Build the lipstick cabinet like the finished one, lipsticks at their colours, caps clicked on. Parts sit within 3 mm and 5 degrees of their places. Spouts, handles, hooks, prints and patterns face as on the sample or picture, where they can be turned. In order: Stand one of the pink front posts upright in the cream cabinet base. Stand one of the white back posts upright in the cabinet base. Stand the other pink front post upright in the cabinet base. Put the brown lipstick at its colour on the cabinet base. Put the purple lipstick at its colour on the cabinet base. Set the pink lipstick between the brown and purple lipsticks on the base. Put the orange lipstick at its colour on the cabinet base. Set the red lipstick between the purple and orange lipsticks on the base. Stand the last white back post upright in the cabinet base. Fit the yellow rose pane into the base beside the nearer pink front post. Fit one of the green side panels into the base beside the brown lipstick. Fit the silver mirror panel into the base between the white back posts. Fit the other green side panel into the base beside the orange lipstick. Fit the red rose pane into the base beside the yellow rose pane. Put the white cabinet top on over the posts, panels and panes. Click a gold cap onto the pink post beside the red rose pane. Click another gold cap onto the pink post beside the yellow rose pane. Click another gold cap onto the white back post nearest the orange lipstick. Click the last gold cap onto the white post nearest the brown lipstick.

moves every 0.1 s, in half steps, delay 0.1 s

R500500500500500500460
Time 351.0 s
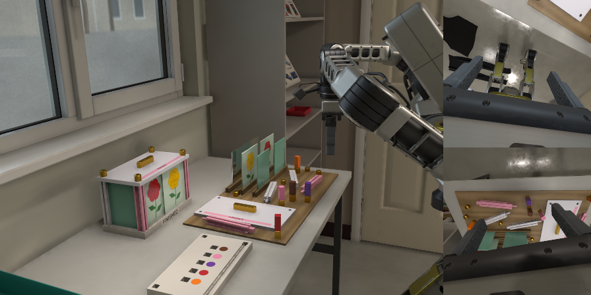C516 R586580608500600500474500403110e656533625 L566579522500600500526500597110e565536451

R503496501500502500460
R506490504500504500460
R513496512497512499466
R525512521497522499500
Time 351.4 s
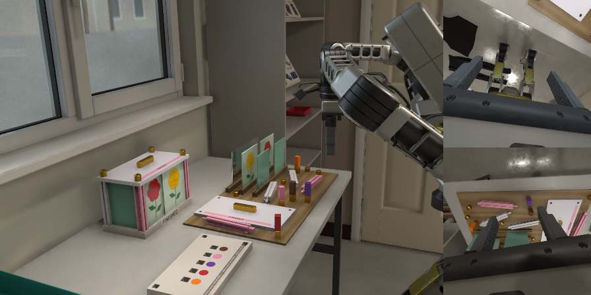C516 R587579608500600500471500404052e657533625 L566579522500600500526500597110e565536451

R536532527497530499500
R541544532495534498500
R545552535495538498500
R545556535496538495500
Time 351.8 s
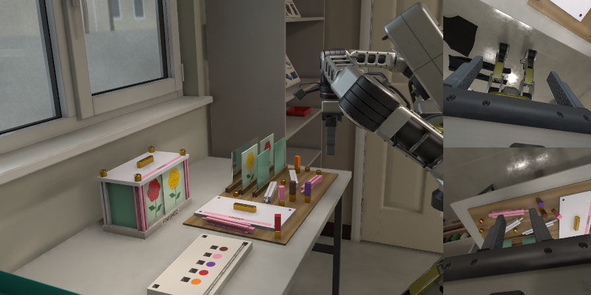C516 R597588615501600496447497416041e666543631 L566579522500600500526500597110e565537451

R544556533496538495500
R542556534498538494500e539566520
R537556531499536496500e539536503
R533554531500536494500e538510493
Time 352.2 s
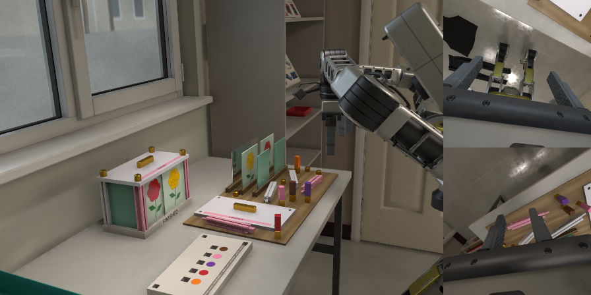C516 R605600623502600493425497434041e675556634 L566579522500600500526500597110e565536451

R526552529502538493500e526498490
R517552530504538494500
R510548528506536493500
R503544525508536493500
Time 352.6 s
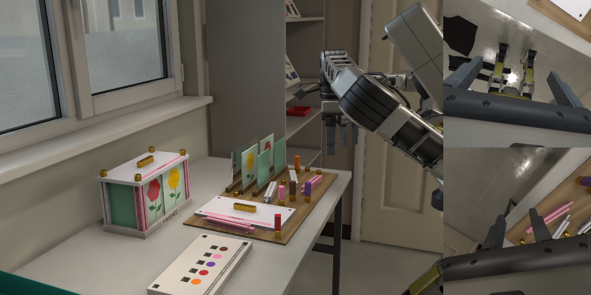C516 R610611629505600494409502458041e679555633 L566579522500600500526500597110e565536451

R496544523511536494500
R489542521511536494500
R482538520513536495500
R475534518515534494500
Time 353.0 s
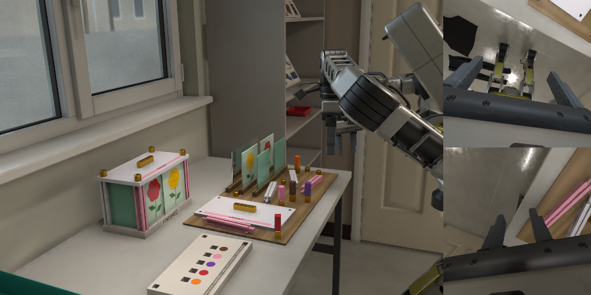C516 R607621634509600500402509485041e674557635 L566579522500600500526500597110e565536451

R471532515516532496500e457524518
R469528514516530496500e455508512
R464524513518530498500
R459526511520530497500
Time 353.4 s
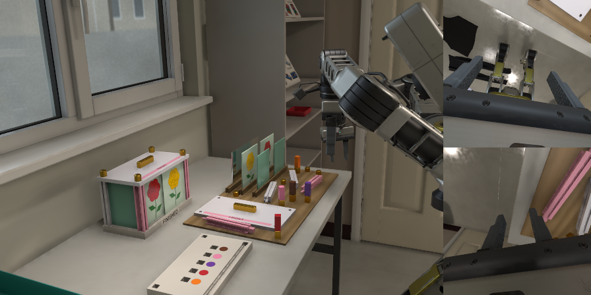C516 R601627637514599510401513510041e664559638 L566579522500600500526500597110e565537451

R455528510521530499500
R453528511521530499500
R453528511522530501500
R452530509524530502500
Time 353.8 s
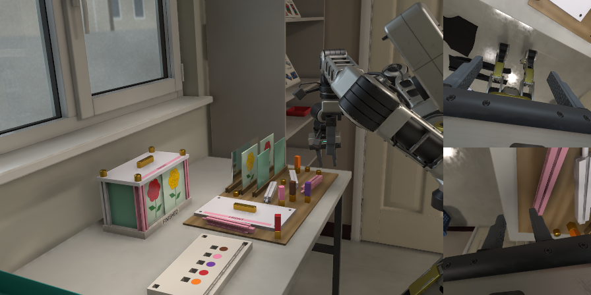C516 R590633639519596522407511534041e645550635 L566579522500600500526500597110e565536451

R455530510522530503500
R457532509520528503500
R465532509518522504500e439514486
R478528504511514502500e462520495
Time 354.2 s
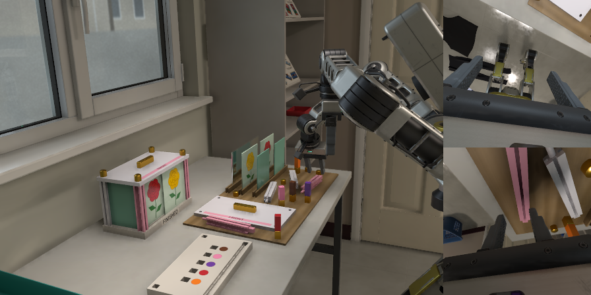C516 R581640641523591533416502553041e628549630 L566579522500600500526500597110e565536451

R490520502505508502500
R496510501503502501500
hold
hold
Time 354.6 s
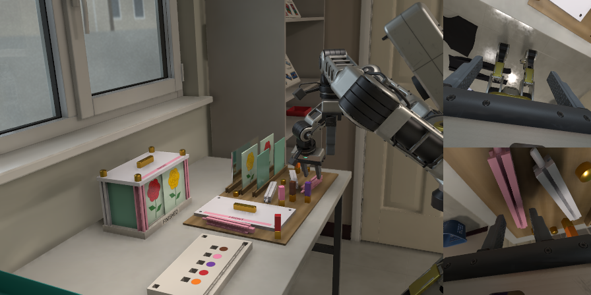C516 R580643642524591535417500556041e625551630 L566579522500600500526500597110e565536451

R501506502
R501514502
R500526500
R500534500
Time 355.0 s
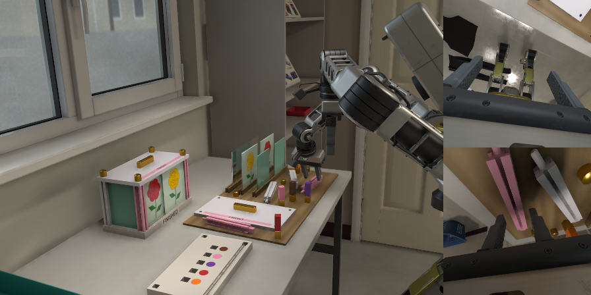C516 R580646642524591535417500556041e624552630 L566579522500600500526500597110e565536451

R500530500
R502520499
R500510500
hold
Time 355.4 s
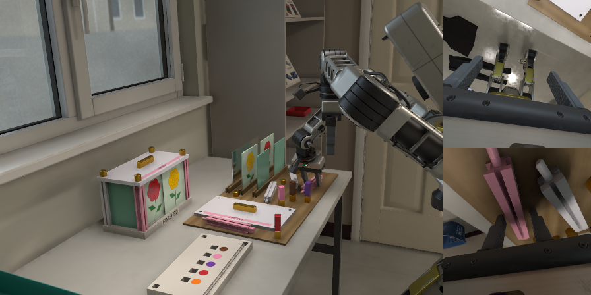C516 R580651642524591535417500556041e622555630 L566579522500600500526500597110e565536451

hold
R500498500500500500460
hold
hold
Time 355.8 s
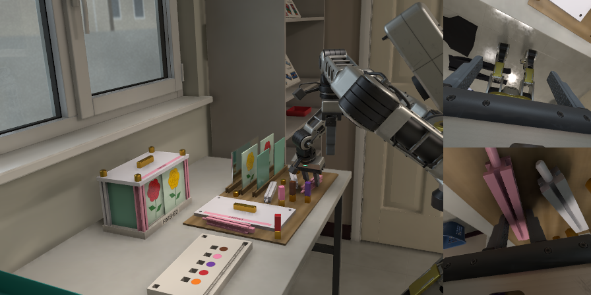C516 R580650642524591535417500556024e622555630 L566579522500600500526500597110e565536451

hold
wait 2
R500488500
R500478500
R499472498
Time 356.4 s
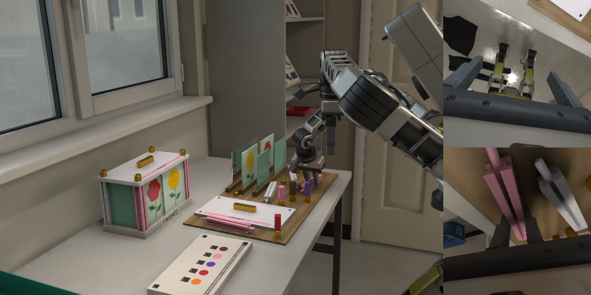C516 R580648642524591535417500556024e623553630 L566579522500600500526500597110e565536451

R500474500
R502484499
hold
hold
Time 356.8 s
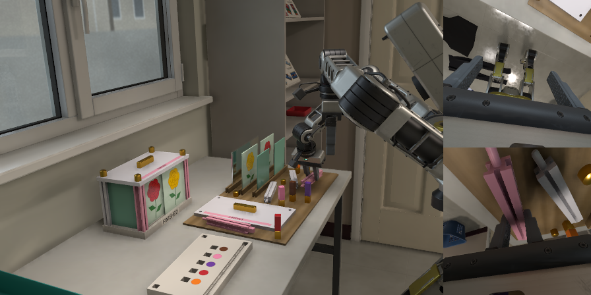C516 R580645642524591535417500556024e624552630 L566579522500600500526500597110e565536451

hold
R498494501 L500496500
R498484501e501486502 L500486500e500486500
R500470500e501470502 L500470500e500468500
R500456500e502458499 L500456500e500458500
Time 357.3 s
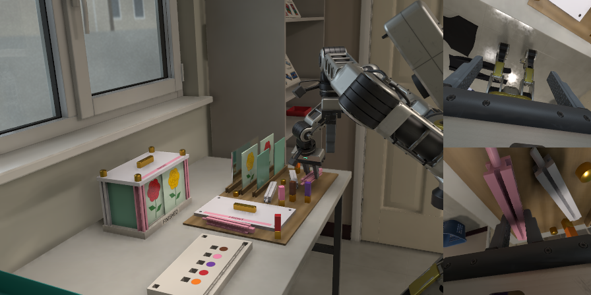C516 R580641642524591535417500556024e625548630 L566575522500600500526500597110e565533451

R500448500e504452501 L500448500e503456501
R500450500e504454501 L500450500e503456501
R502458499e502458499 L502458499e500458500
R500460500e500460500 L500462500e500460500
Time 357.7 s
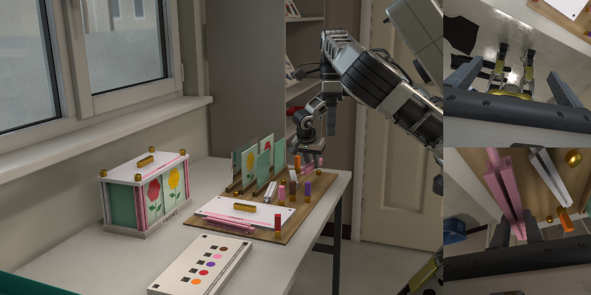C516 R580630642524591535417500556024e625539630 L566565522500600500526500597110e565523451

R500460500e500460500 L500460500e500460500
R500460500e500460500 L500460500e500460500
R500462500e500460500 L500462500e500460500
R500468500e496464499 L500470500e497464499
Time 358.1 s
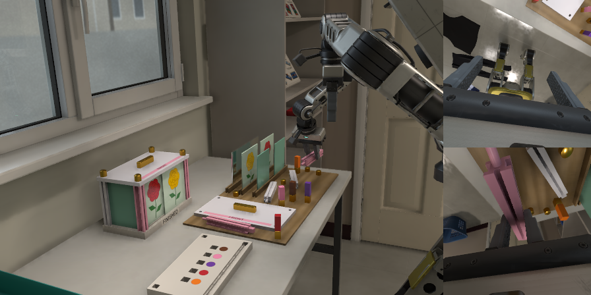C516 R580623642524591535417500556024e625532630 L566557522500600500526500597110e565517451

R500482500e494474500 L500484500e497474497
hold
hold
hold
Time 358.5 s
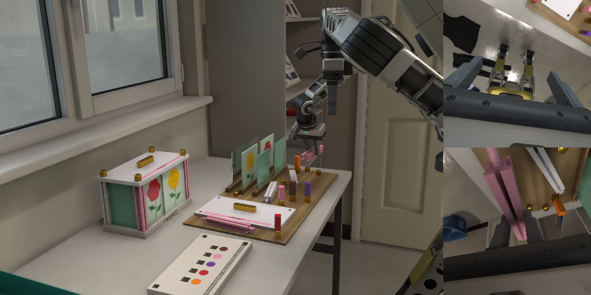C516 R580620642524591535417500556024e624527630 L566554522500600500526500597110e565511451

hold
L500498500
B500500504
B500500515
B500500531
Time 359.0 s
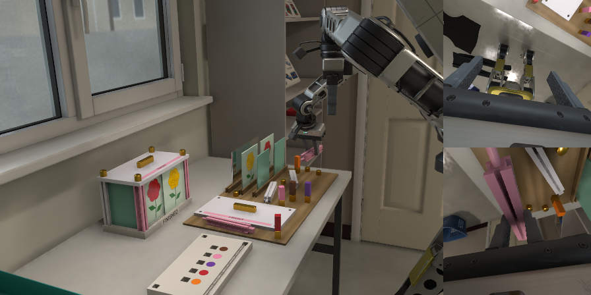C516 R578619641523591535416500555024e622527630 L566554521500600500524500597110e566511449

R497498497 B500500545
L499500496 B500500556
R497500499 B500500564
B500500570
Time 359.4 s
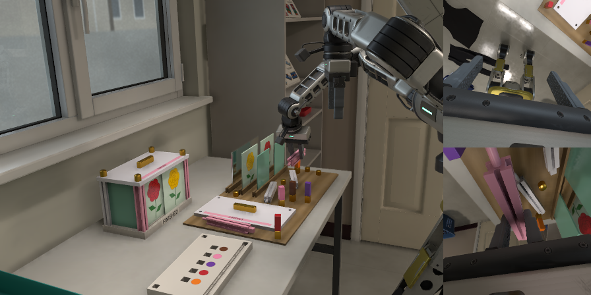C516 R557619627517591538409500541024e603527623 L565554506500600500508500600110e577511436

B500500571
B500500569
B500500563
B500500553
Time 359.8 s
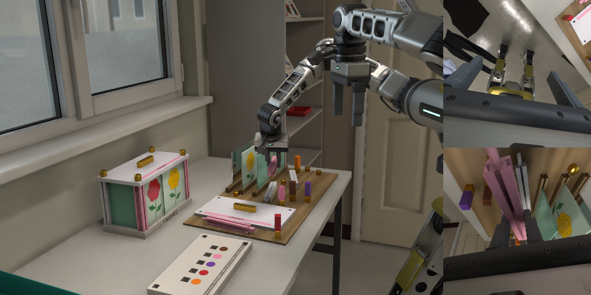C516 R535619605509591541402500521024e580527610 L568554488500600500487500599110e594511422

B500500541
B500500528
R501500502 L501498502 B500500513
R503500503 B506500503
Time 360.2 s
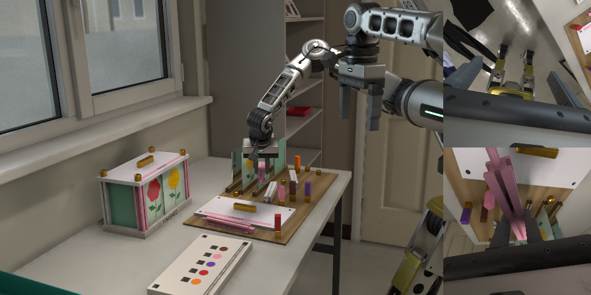C516 R527619593505591542401500512024e572527604 L570554481500600500478500598110e602511418

B519500501
L496502501 B535500504
B547500506
B554500506
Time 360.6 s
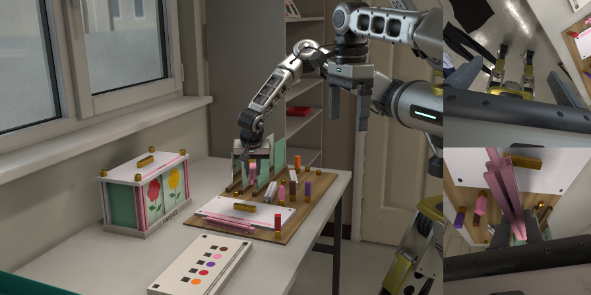C516 R514619590505591542401500511024e558527600 L558554478500600500477500597110e590511414

B556501506
B553501506
B545500506
B533500504
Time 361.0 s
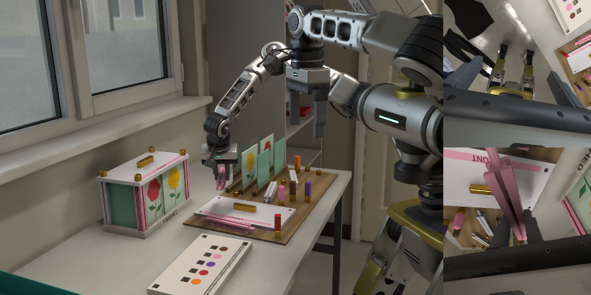C516 R489620582504591542400501509024e534527593 L535554470500600500475500597110e570511408

B518500502
R503496501
hold
hold
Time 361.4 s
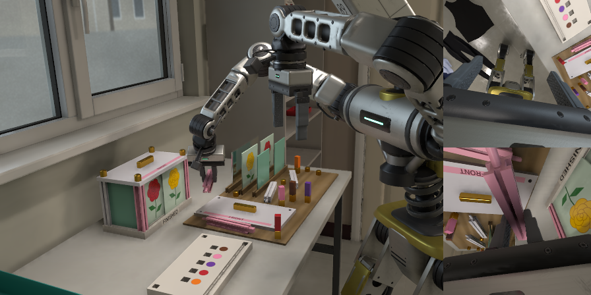C516 R485619581504591542400500508024e529527592 L532554469500600500475500597110e565511407

hold
hold
hold
hold
R504490499498498501500
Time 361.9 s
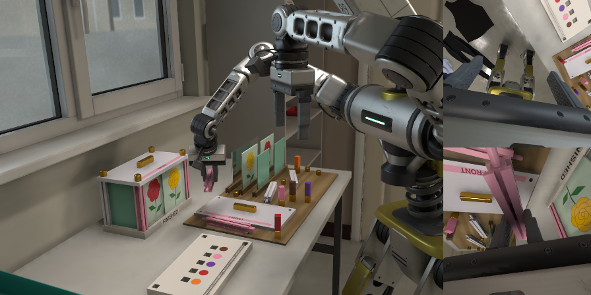C516 R485619581504591542400500508024e530527592 L532554469500600500475500597110e566511407

R511482496496496499500
R527482492489490498500
R543490489482484498500
R555496486478478497500
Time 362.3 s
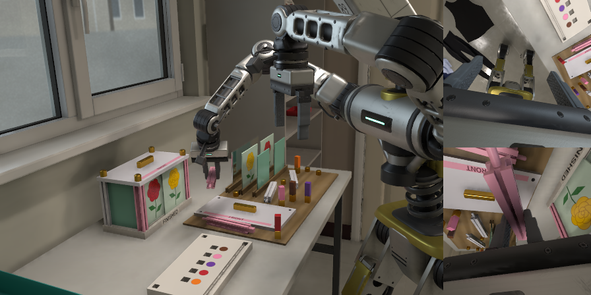C516 R488617580503592538400501504024e533525596 L532554469500600500475500597110e566511407

R561500482476476498500
R563504481475474501500
R560506482475474501500
R550506484479478501500
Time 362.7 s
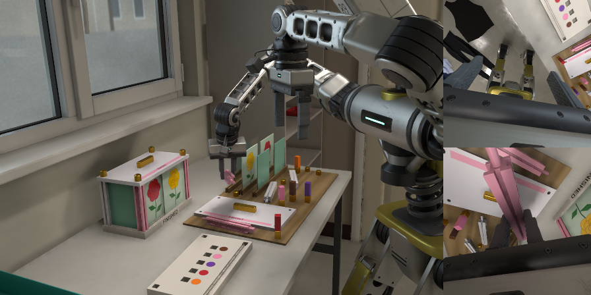C516 R502617575496598518401499484024e551532614 L532554469500600500475500597110e566511407

R539506486485484501500
R536506487487486500500e543550531
R536506482484482497500e541532523
R540506477480476497500e533496509
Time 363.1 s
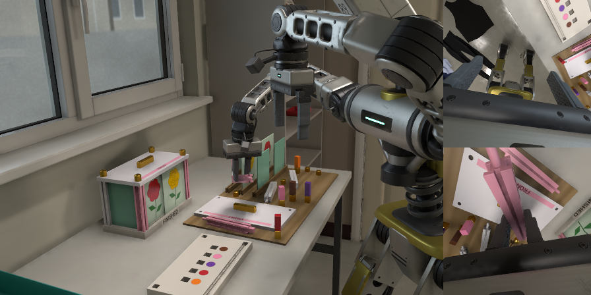C516 R511618572494600505404496471024e561543621 L532554469500600500475500597110e566512407

R541504472479474495500
R536504470479474490500
R528504466480474486500
R521502465479474484500
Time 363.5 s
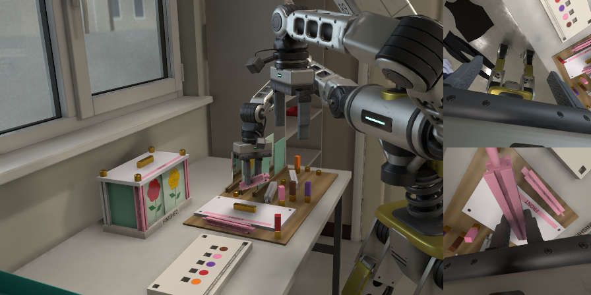C516 R519619566500599489412495453024e564540622 L532554469500600500475500597110e566511407

R513502461480476482500
R507502461484476478500
R501502463484478478500e478664487
R498500465483480476500e471646466
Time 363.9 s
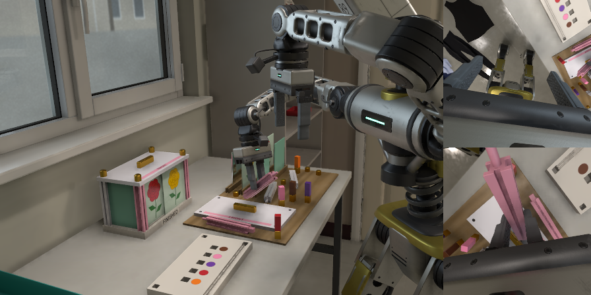C516 R522620557518596476422499438024e561566622 L532554469500600500475500597110e566511407

R494498462485478476500e457614452
R491498458486478473500e447580447
R487496460486480473500e445550450
R486496461484482474500e448534451
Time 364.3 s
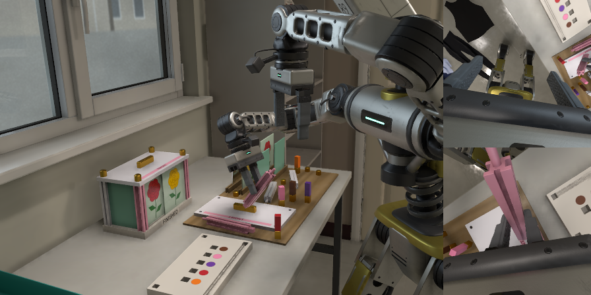C516 R520619549540587470433505426024e550585611 L532554469500600500475500597110e566511407

R484496461484482474500e451524452
R482498462482484475500e451516452
R482498462482484475500e455512453
R484500463482486475500e456510450
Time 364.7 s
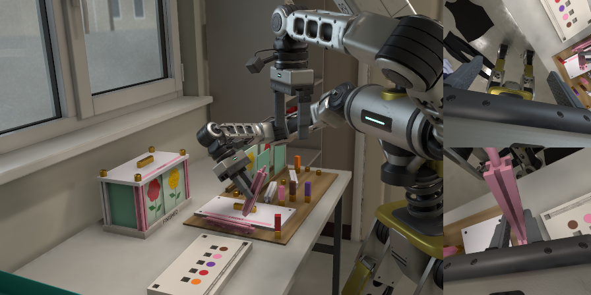C516 R516619540560572466445507417024e539589600 L532554469500600500475500597110e566511407

R482502464480486473500e460510449
R482508462478486474500e459504447
R482516464480488475500e458494449
R484526468482490479500e461490452
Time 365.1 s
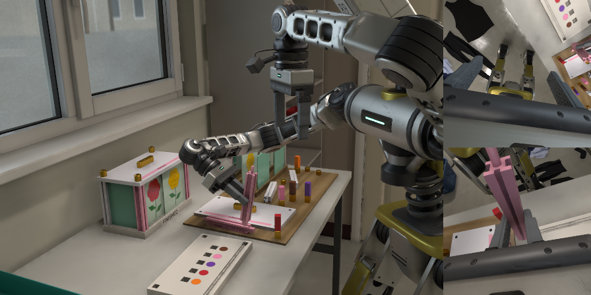C516 R512620532577553464456503410024e530589589 L532554469500600500475500597110e566511407

R487532477486494486500e471492462
R494530489493498494500e483496476
R499522498e492500490
R501510502500500500500
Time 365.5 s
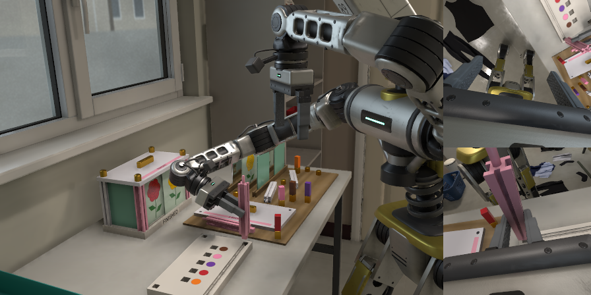C516 R510626528583542463460500409024e526588583 L532554469500600500475500597110e566511407

hold
R500500500
hold
R500504500
R500508500
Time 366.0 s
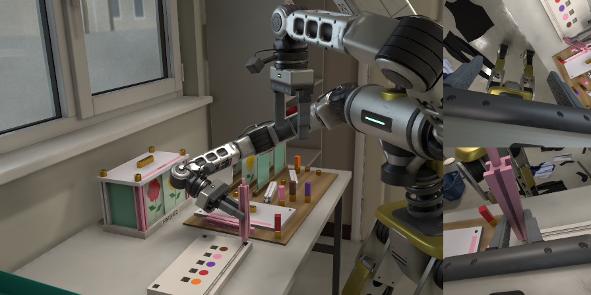C516 R510627528583542463459500409024e526589583 L532554469500600500475500597110e566511407

R500512500e495494498
R500512500502500499500e495492498
R498510501e495494498
R500510500e497494499
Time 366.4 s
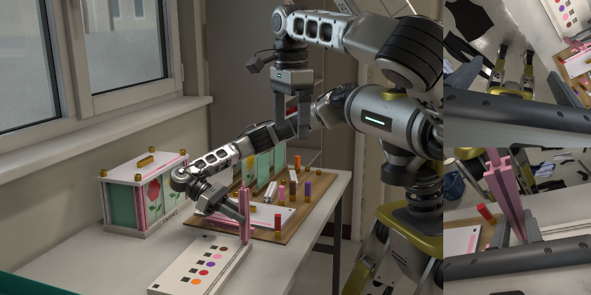C516 R510629528583542463460500409024e525588582 L532554469500600500475500597110e566511407

R500512500501500502500
hold
hold
hold
R500514500
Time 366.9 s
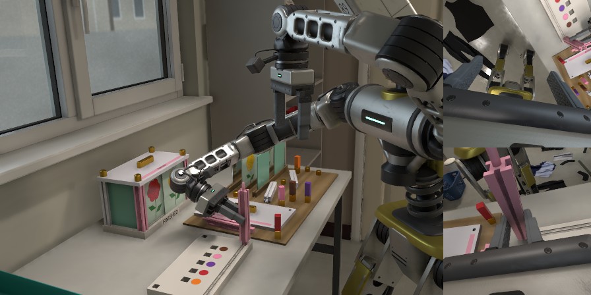C516 R510630528583542464460500408024e525587582 L532554469500600500475500597110e566511407

R500520500
R500528500501500504500
R500536500502500506500
R500536500505500507500
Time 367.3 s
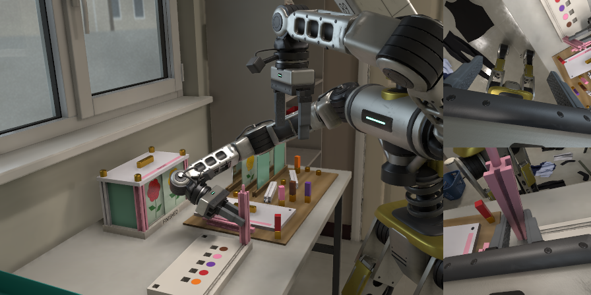C516 R510633528583542464460500408024e525588581 L532554469500600500475500597110e566511407

R500532500505502507500
hold
R500532500505502507500
R500524500
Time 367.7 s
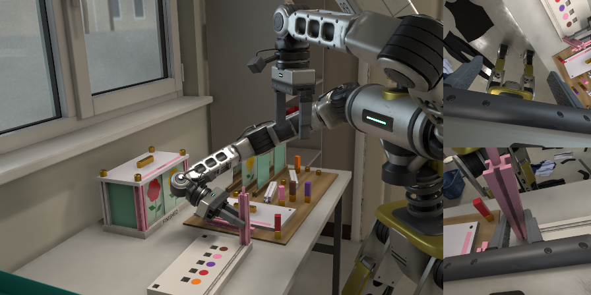C516 R510633528583543464460500408024e525588580 L532554469500600500475500597110e566511407

R500518500503502503500
R500514500
R500508500503502501500
hold
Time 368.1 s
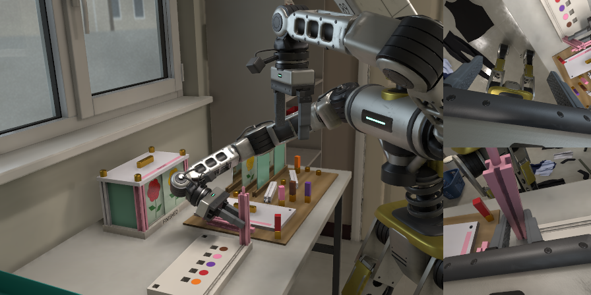C516 R510633528583543464460500408024e525588581 L532554469500600500475500597110e566511407

hold
hold
R500504500 L498500490500496500500
R500502500503500501516 L496502478500492500500
L495502457500486500500
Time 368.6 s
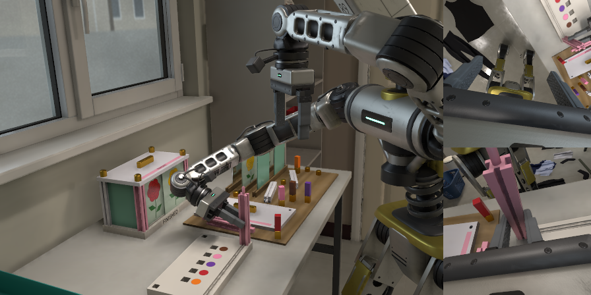C516 R510633528583543464460500408024e525588581 L532554468500600500473500596110e567512405

R498500501 L496500437500480500500
R492490503e494486502 L498500418500472500500
R485478506e490476502 L498500403500466500500
R480452509e488466507 L501500397500464500500
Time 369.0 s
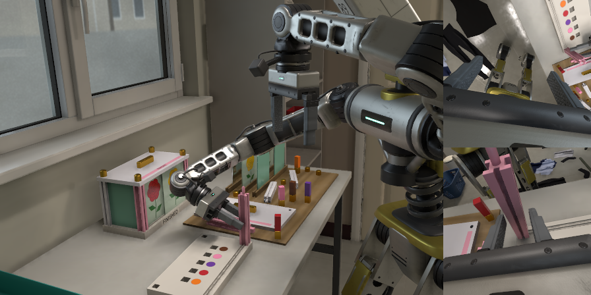C516 R509632529583544464460501408040e524586581 L531554453500600500457500590110e574515395

R480424509e486454514 L505500396500464500500
R487404505e491450522 L509500397500464500500
R499394503500500500496e498454529 L513500397497464499500
R514398508506502500500e507456538 L518500398497464499500
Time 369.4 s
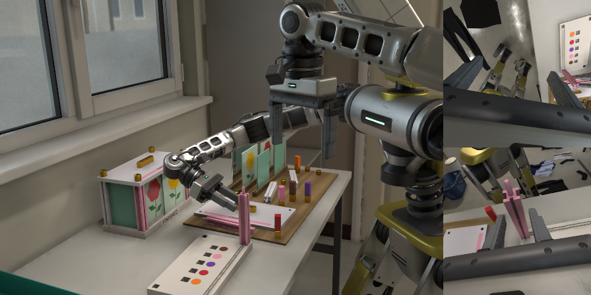C516 R506614530582544464460501408040e522576586 L532554430500600501434499575110e586521384

R526410518516504503500 L520500403500466500500
R543436529525504506500 L520502416500470500500
R556462537532506505500 L519500431498476501500e540516481
R561486539534508507500 L514500452498484501500
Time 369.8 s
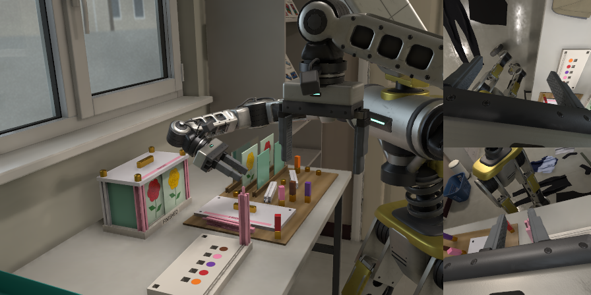C516 R513597535580551469457512411036e527567597 L536554410500600500418500557110e596526378

R562502541535508508500 L509500471498490501500
R562512541535510508500 L502500489499494498500
R560516542535510508500 L499500498
R560518542534510511500
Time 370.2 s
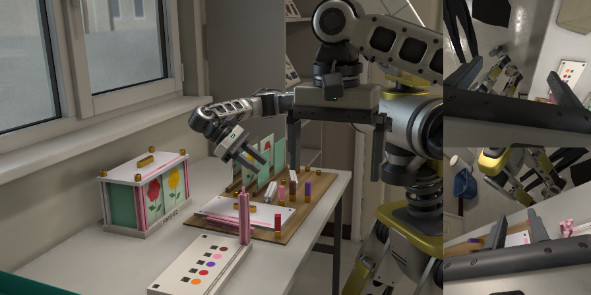C516 R527598543574563479449532420036e537563608 L538554405500600500414500550110e598527377

R558518541534510511500
R554518544534512511500
R549518546532512512500 L500500500
R541520549533512514500
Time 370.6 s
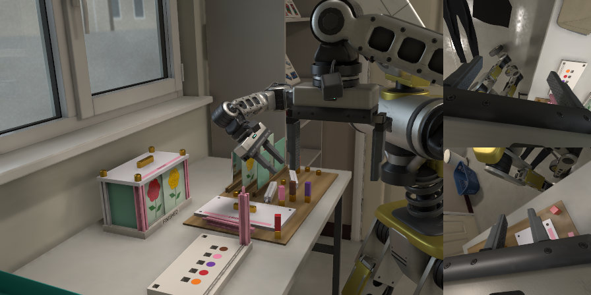C516 R539602553567574490440546435036e548560616 L538554405500600500414500551110e598527377

R536520551533512514500
R533520554533514514500
R527522556531514514500
R519524559530514517500
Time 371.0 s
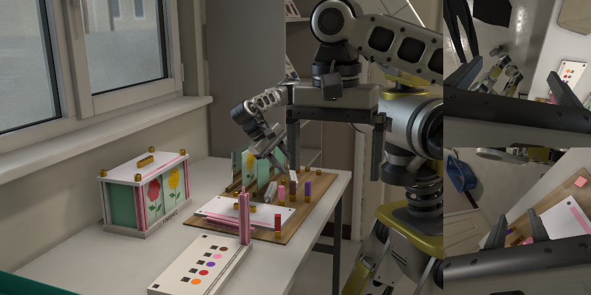C516 R547606564558581503429553455036e559557621 L538554405500600500414501551110e598527377

R513524559530514517500
R510524562530516517500
R504526564530516519500
R497526567528514519500e542492510
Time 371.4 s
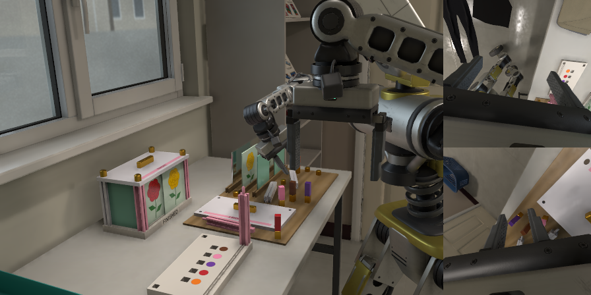C516 R550612578549586516418551476036e569553625 L538554405500600500414500551110e598527377

R491528569528514519500
R486528571527516522500
R484528572527516522500
R480528573527516522500
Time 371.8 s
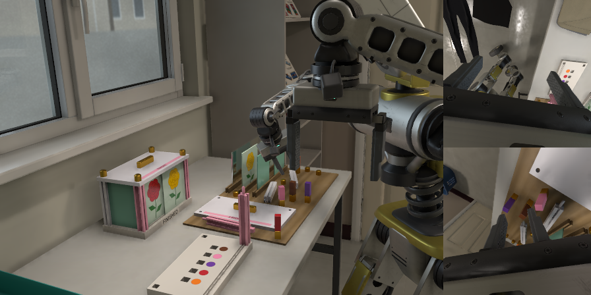C516 R548618593538588529409541496036e578551626 L538554405500600500414500551110e598527377

R476530575525514523500
R477532577524514525500
R476532575524516525500
R476538575524516525500e509500501
